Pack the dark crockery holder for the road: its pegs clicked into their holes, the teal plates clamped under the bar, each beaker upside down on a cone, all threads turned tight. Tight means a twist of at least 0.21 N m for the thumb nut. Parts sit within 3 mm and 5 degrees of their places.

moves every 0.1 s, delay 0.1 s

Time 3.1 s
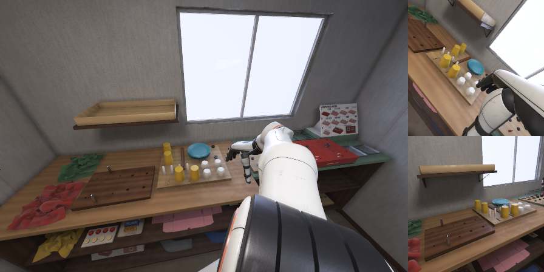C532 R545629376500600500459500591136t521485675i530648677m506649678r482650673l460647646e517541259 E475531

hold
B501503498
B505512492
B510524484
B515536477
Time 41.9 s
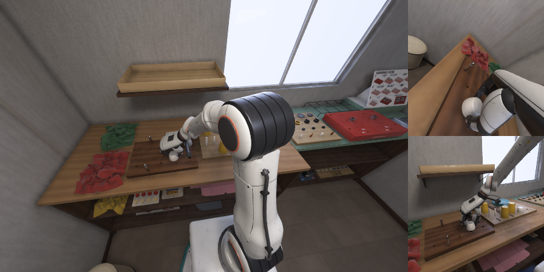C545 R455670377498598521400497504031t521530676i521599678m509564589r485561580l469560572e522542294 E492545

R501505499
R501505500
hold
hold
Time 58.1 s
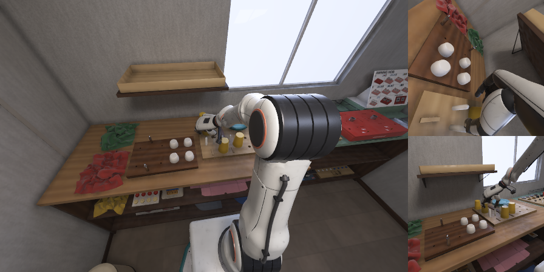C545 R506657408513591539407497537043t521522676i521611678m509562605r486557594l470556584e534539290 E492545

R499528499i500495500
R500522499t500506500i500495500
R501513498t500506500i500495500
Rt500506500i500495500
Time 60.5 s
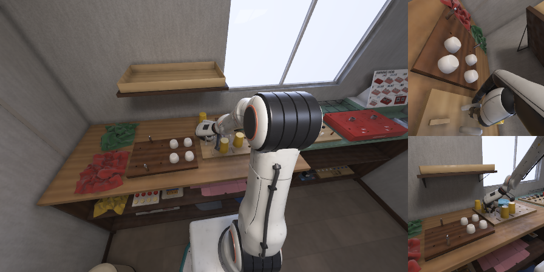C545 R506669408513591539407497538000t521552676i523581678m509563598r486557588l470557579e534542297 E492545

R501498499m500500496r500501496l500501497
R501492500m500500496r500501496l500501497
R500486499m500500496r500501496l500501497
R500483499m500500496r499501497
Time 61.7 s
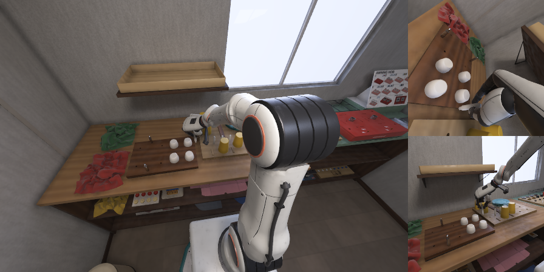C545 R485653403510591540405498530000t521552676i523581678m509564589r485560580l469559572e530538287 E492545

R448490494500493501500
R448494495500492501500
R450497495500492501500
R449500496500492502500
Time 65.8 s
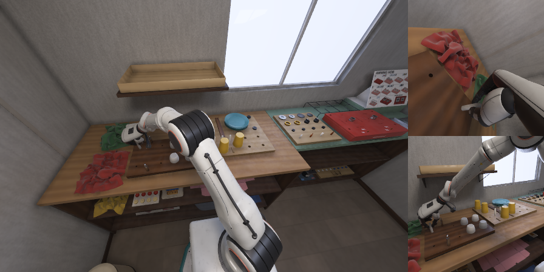C545 R394669401487591540401492485000t520552676i523582678m509564589r486561579l469559572e493564315 E492545

R502498500
hold
hold
hold
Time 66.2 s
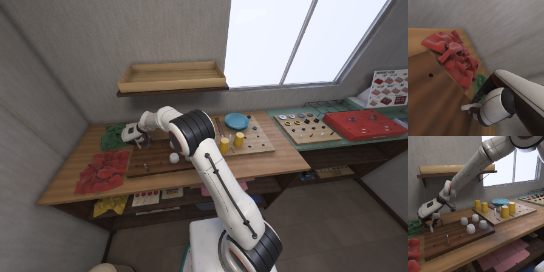C545 R394669401487591539401493485000t521552676i523582678m509564589r486561579l469559572e494564314 E492545

R501498499t502512496i502488496
R501497499t499500500i500499500
Rt500499500i500501500
R501495499t500499500i500502500
R501484499t501499500i500502500
R503472500500501500500t500498500i499502500
R509468501499504499500t500491500i499508500m500498504r500498505l501498504
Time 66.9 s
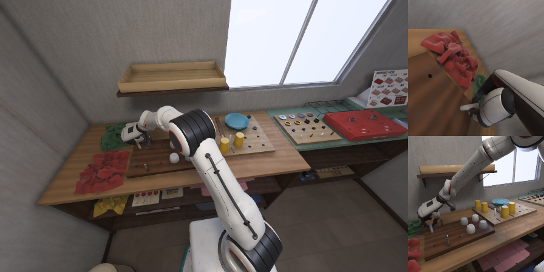C545 R394666401487591539401493485004t521549677i523584678m509564589r486561579l469559572e494563313 E492545

R516470503499507498500t500487500i499511500m500497506
R526478506498511498500t500490500m500498511r500496506l501497508
R534485508497515497500r500499507l500499505
R540492509497517496500m500500506r500499506
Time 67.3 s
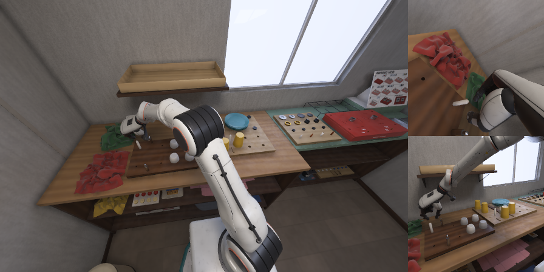C545 R401654403493592539400494496019t521538677i522595678m509561596r486558585l469557577e499557309 E492545

R542495510498518496500m499500503r500500506l501500502
R545498510498518496500m499500503r500500503l501500502
R547498510498518496500m500500503r500500503l501500502
R549498509499518497500m500501503l500500503
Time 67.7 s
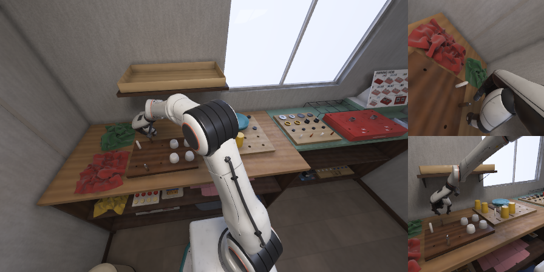C545 R420652407507594535402499522021t521537677i522596678m509561602r486557592l469556581e505551305 E492545

R551498509499518497500
R551498508499517496500
R552499507499517496500
R554499505500518497500
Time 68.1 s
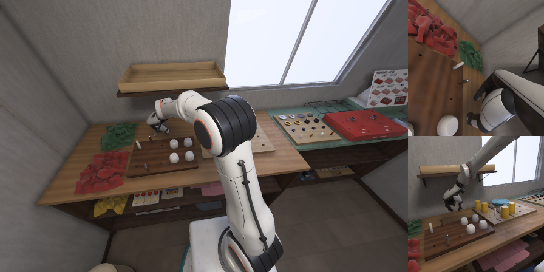C545 R441652410518594529412503547021t521537677i522596678m509562605r486557594l469556584e512547301 E492545

R554498504500518497500
R554498502501517497500
R553498500501517497500
R553499498501517498500
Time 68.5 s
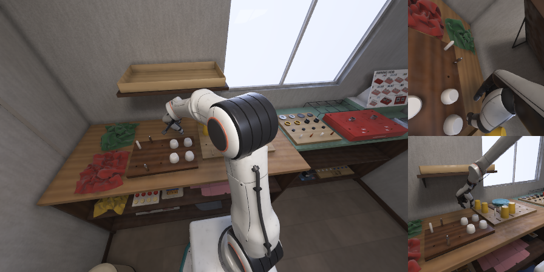C545 R465651412527594523427505568021t521537677i522596678m509562605r486557594l469556584e518543296 E492545

R553499497502517498500
R554500497502518498500
R553500497503518498500
R553502499503518498500
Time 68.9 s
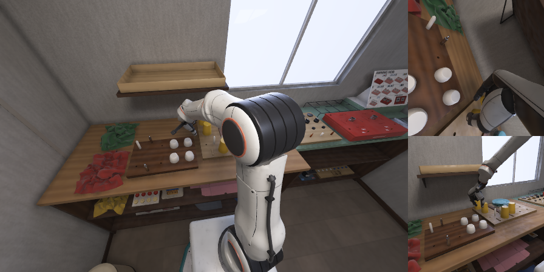C545 R487651411533593517447503585021t521537677i522596678m509562605r486557594l469556584e524540290 E492545

R551504500503518498500
R550507502503518498500
R545509503503517498500
R535511503502513498500
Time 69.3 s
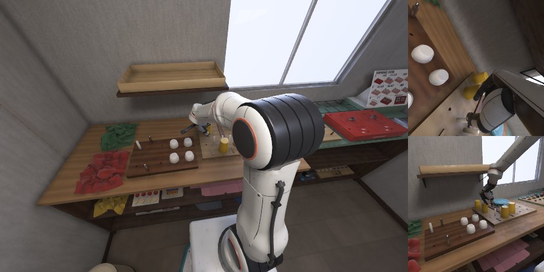C545 R509653410537592512472499596021t521537677i522596678m509562605r486557594l469556584e527539288 E492545

R523512502502509498500
R511507500
R503503499
hold
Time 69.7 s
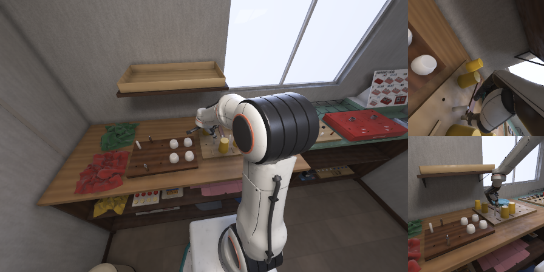C545 R520657411539592509486497599021t521537677i522596678m509562605r486557594l469556584e528540291 E492545

hold
R500511498500501499500t500503500i499496500
R500522498t500505500i500494500
R500526499t500505500i500494500
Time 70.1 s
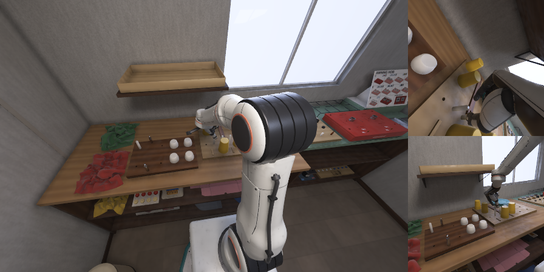C545 R520659411540591509486497599020t521537677i522596678m509562605r486557594l469556584e527540292 E492545

R500522499t500505500i501493500
R500512499t500504500i500493500
Rt500504500i501493500
R501499499500500500500t500504500i501493500
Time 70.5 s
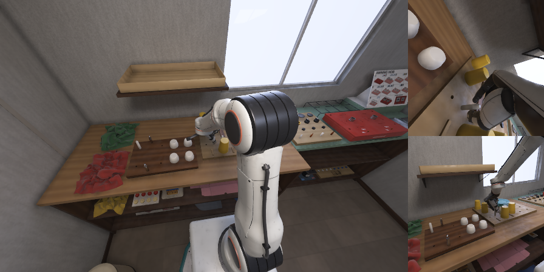C545 R520668411541591508486497599010t522544677i522587679m509562605r486557594l469556584e525542297 E492545

Rt500504500i501493500
Rt500504500i501493500
Rt500501500i500497499
Rt500509497i501489496m500500498r500500498l501500499
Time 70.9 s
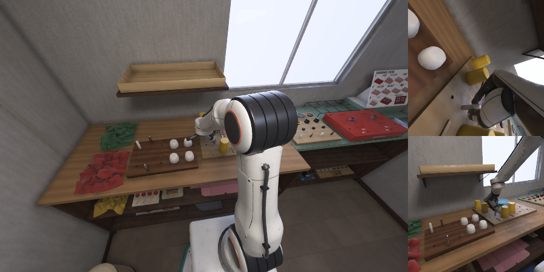C545 R520668411541591508486497599003t522547677i523580679m509562605r486557594l469556584e525542298 E492545

Rt502519493i503481492m500499495r500500496l501501496
Rt502526491i504476490r500500496
Rm500500495r500500496l501501496
Ri504476490m500500495r500500496l501501497
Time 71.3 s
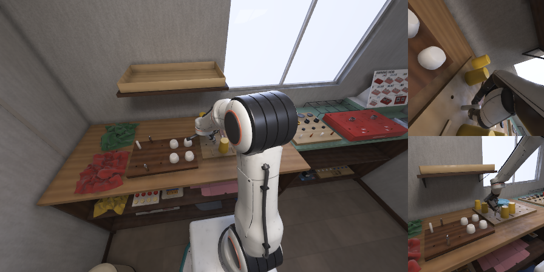C545 R520668411541591508486497599000t521548676i523578678m509561601r486557590l470557581e525542298 E492545

Rr500501496l501501497
R501498499t503525491m500500496r500501496l500501497
R501492499m500500496r500501496l500501497
R500486499
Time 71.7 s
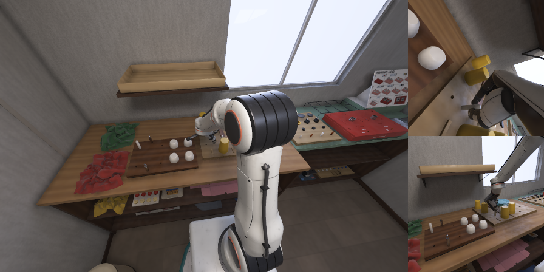C545 R520668411541591508486497599000t521549676i523578678m509561596r486558586l470558577e525542297 E492545

R500484499m500500496r500501496l500501497
R498485498
R487485498m500501497r499501497l500501497
R474484498
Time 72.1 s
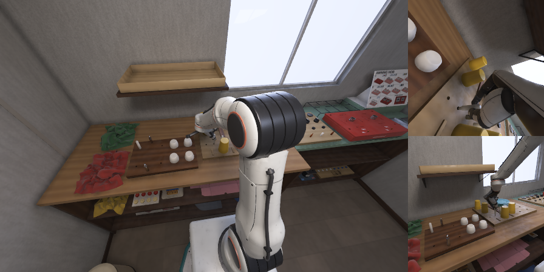C545 R519663411541591508486497599000t521549676i523578678m509562592r486559581l469559574e526541294 E492545

R461484497m500502498r499502499l500500499
R453484496
R450485495
R448485495
